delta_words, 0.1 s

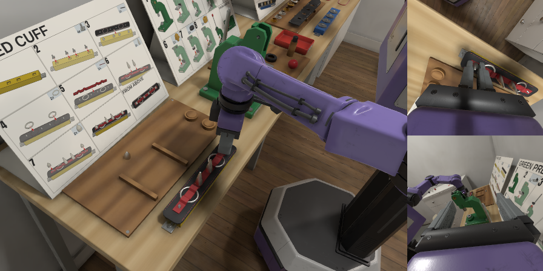R 154 299 964, -43 7 -90, -87 22 44, 94. L 103 524 489, 0 100 0, -22 0 -98, 14. Camera 574, 7 71 70, 100 -10 0

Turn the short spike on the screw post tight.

R right 0 L right 0 cw 7 close 14
